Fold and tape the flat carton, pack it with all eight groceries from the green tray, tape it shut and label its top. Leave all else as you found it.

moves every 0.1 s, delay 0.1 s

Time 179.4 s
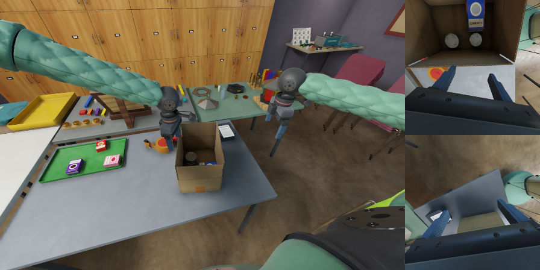C543 R580613380500600500503500400110e680566303 L464624369499600500472500404074e369504317

L446510503500511500500e467516482
L447513503500511500500e469517483
L447514503500511500500e463531481
L446515503500511501500e460538479
L446516503500510501500e468530480
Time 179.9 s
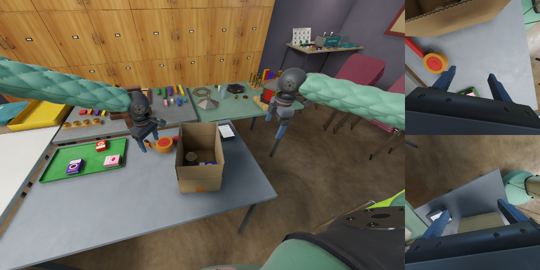C543 R580613380500600500503500400110e680565304 L436631372500600500453500412074e347515304

L446515503500511500500e472525479
L448515503500511500500e468536476
L447515503501511500500e472534477
L447515503501510500500e480522480
L448515503500510501500e485515483
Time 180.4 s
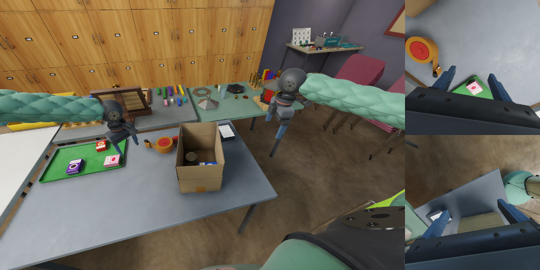C543 R580613380500600500503500400110e681565303 L407640374500600500436500423074e331529289

L448515503500511501500e485520483
L448514504500511500500e482531480
L447515503500510500500
L447516502500510500500
L448514503501511500500
